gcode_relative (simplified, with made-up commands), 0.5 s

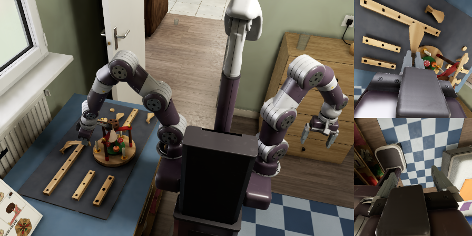R 216 -380 299, 0 0 -100, 0 -100 0, 94. L 72 610 188, 9 28 -95, 99 8 11, 11. Base. Camera -796 49 1166, 75 13 -65, 21 -98 5

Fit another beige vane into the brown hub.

T1 G91 G1 X0.3 Y0.1 Z0.0
T2 G91 G1 X51.1 Y-33.9 Z46.1 A0.0 B-4.5 C36.3 S0.0
